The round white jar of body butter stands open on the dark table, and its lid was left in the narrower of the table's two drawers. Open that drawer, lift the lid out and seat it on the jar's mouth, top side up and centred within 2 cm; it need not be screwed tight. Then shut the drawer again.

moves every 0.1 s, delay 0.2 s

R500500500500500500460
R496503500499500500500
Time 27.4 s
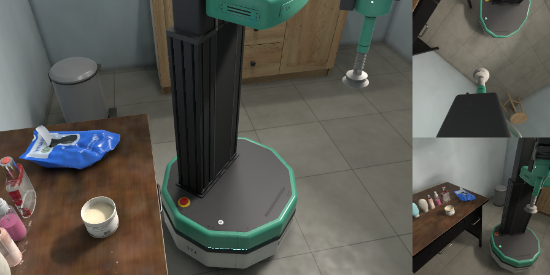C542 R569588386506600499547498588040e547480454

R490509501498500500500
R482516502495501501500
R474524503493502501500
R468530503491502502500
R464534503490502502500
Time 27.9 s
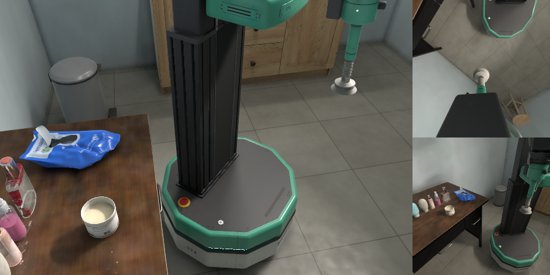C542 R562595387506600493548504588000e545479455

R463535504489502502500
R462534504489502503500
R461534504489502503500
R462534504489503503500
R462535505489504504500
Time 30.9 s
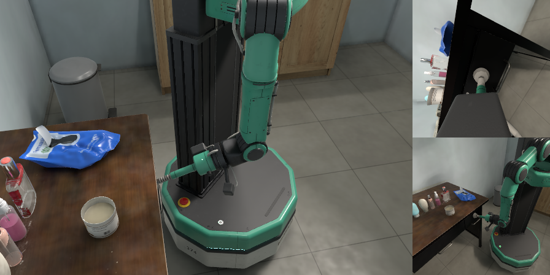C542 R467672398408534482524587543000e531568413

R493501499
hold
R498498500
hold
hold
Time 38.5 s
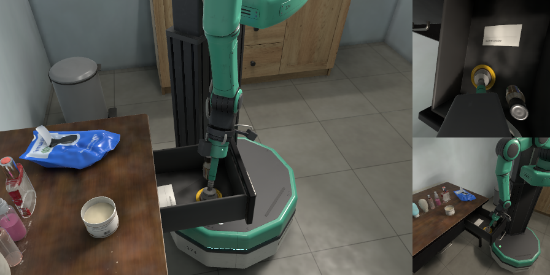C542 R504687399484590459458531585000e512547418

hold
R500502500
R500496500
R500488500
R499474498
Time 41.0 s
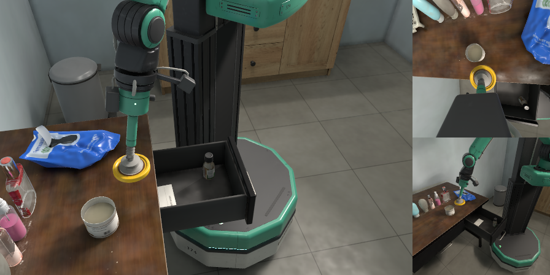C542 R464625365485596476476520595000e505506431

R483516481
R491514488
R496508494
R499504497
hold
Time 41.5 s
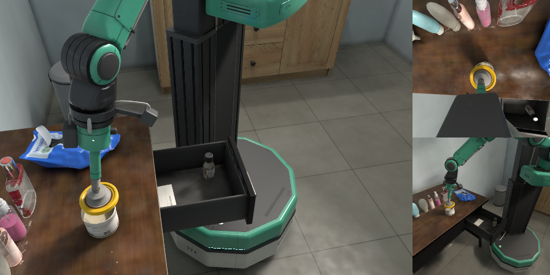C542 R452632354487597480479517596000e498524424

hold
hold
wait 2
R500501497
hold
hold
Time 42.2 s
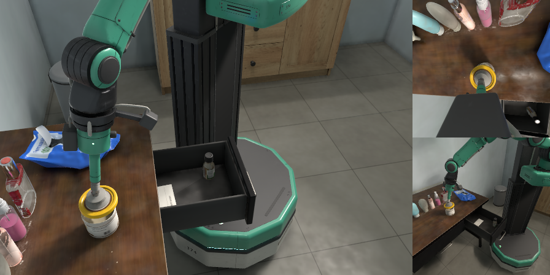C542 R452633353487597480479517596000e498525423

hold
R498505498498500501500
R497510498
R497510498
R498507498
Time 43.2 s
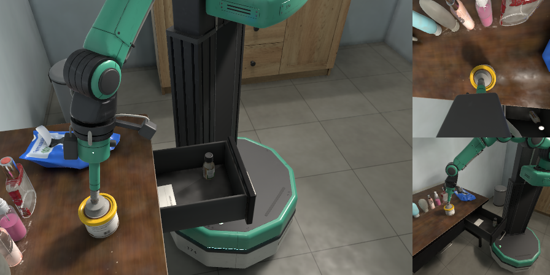C542 R451638353486597478479518596000e497529423

R500508499
hold
R501508499
hold
hold
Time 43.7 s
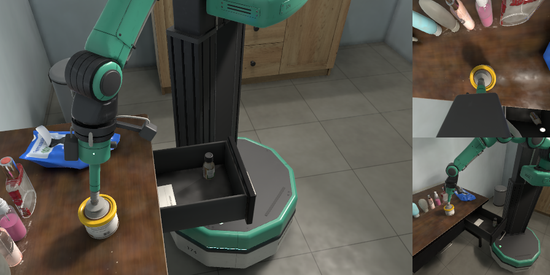C542 R450639353485596478479519596000e497530423

R501502500
R501497500
R501496500
hold
hold
hold
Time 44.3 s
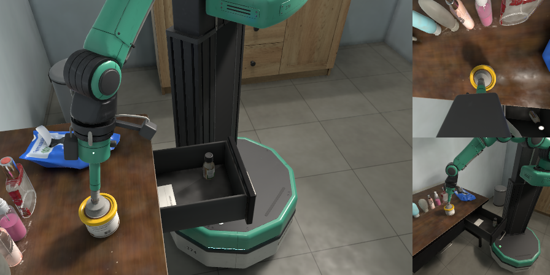C542 R451638353486597478479518596000e497528423

hold
R500502498
R500503498
R500503498
hold
hold
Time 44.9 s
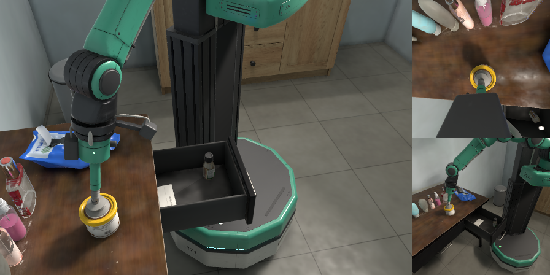C542 R451639353486597478479518596000e497529423

R500501499500500500530
hold
hold
hold
R501500500
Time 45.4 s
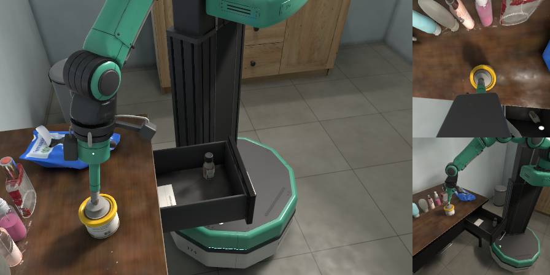C542 R451638353486597478479518596040e497529423

R502493502
R505486505
R516484512
R528485517501500501500
R539492521502501502500
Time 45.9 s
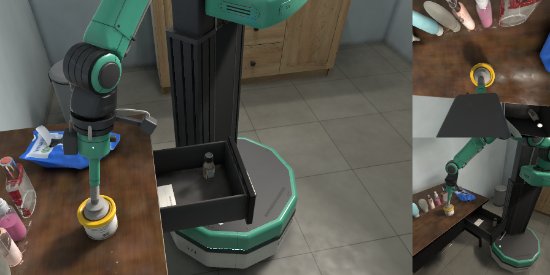C542 R452635354486597478479519596040e497525424

R546500524502501503500
R548505524503501503500
R548506524504501503500
R547507524504502504500
R548507525504502504500
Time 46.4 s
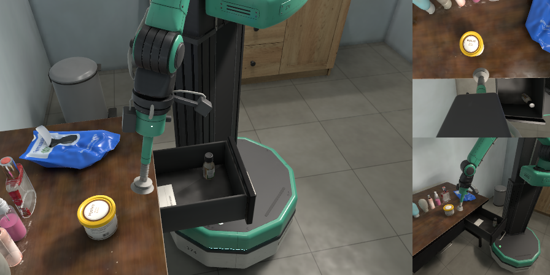C542 R475633366481596482479514597040e509509427

R548507524504502504500
R547507524504502505500
R547508525504502504500
R547507525503502503500
R547507525503502503500
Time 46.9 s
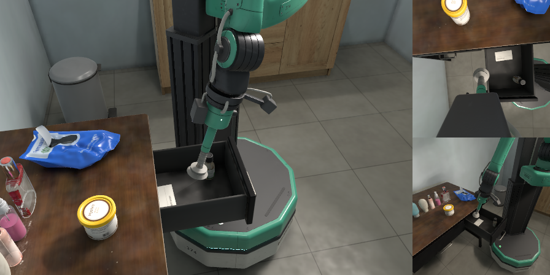C542 R501637379471595489481506598040e526504427

R546508525502501503500
R547510525
R546512524501501500500
R541520522
R536528519
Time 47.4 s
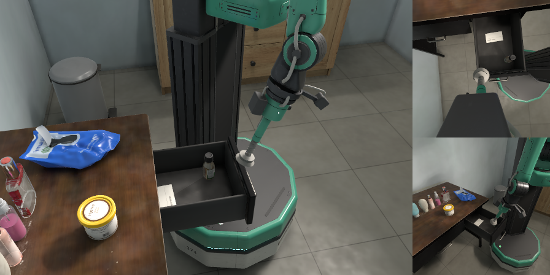C542 R526642392466594492482502598040e544505430

R525538512
R513546507
R501546503
R493540500
R487527497
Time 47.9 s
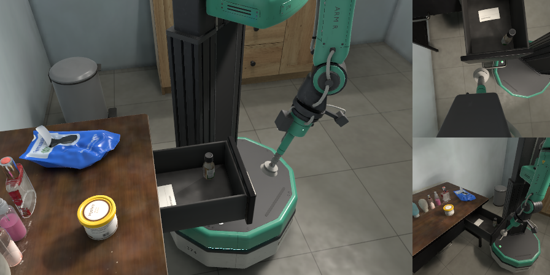C542 R540664400466594494483500599040e557523425

R484514496
R483505496
R483500497499500501500
R482498496
R478499496500500502500
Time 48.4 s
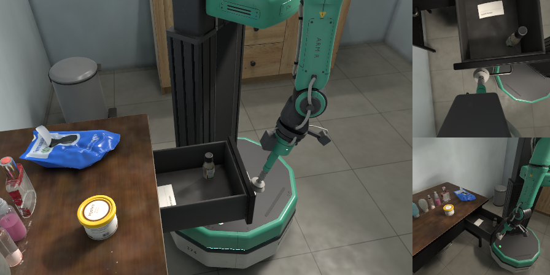C542 R533672398466594494483501599040e552531423

R471500494499500504500
R463500493498500506500
R456499492498501508500
R453500491498501509500
R451500491498501510500
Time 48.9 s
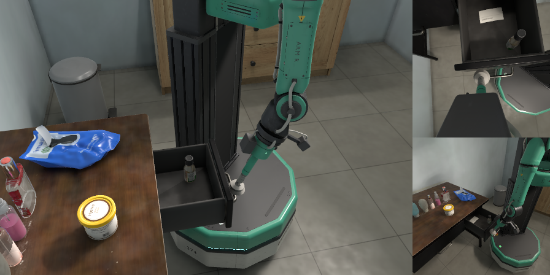C542 R515672394458590491484502599040e542534423

R452499490497501510500
R451499490498501509500
R451499490498501508500
R454499491498500505500
R458499492499500503500
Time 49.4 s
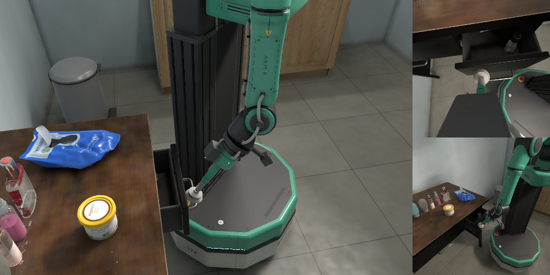C542 R488672389443582489485503599040e530541423

R467499494
R476499495
R486499497
R492499498
R495500499
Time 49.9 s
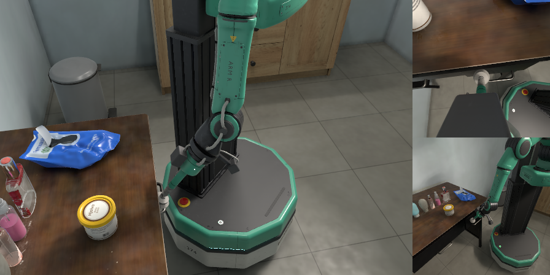C542 R473672386441580489485503599040e521544423

R495500499
R495498499
R494497498
R494497498
hold
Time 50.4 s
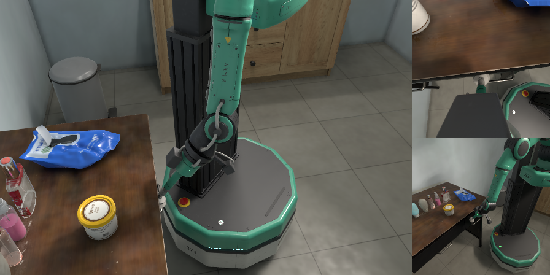C542 R471673386441580489485503599040e520544423

hold
R501494499
R508492500
R518489502
R527488506
R532481507
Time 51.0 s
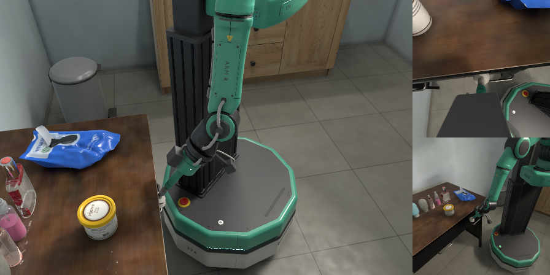C542 R472670386441580489485503599040e522542424

R533476508
R529476507
R523479506
R516485504
R511490502
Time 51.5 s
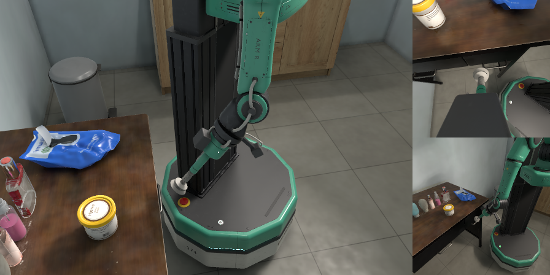C542 R489659389441580488485504599040e533530426

R505495501
hold
hold
hold
hold
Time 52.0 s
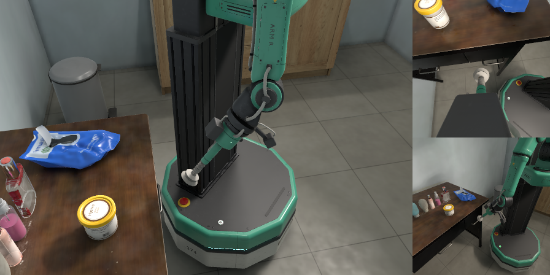C542 R493656390441580488485503599040e535527427

hold
R500499501
hold
R500499501
hold
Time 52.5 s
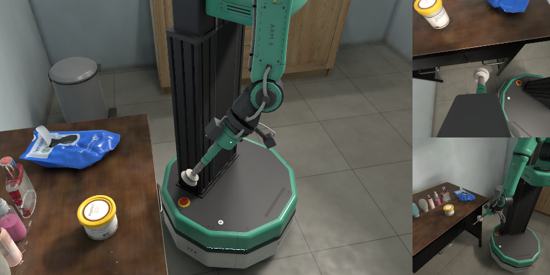C542 R492656390441580489485503599040e535527427

hold
hold
hold
hold
hold
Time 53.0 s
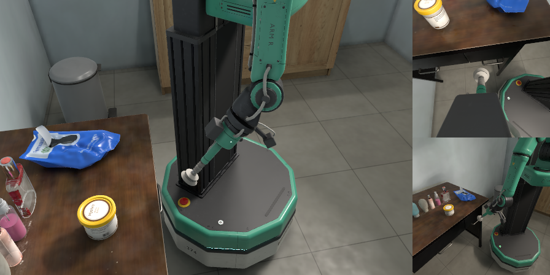C542 R492656390441580489485503599040e535527427

done
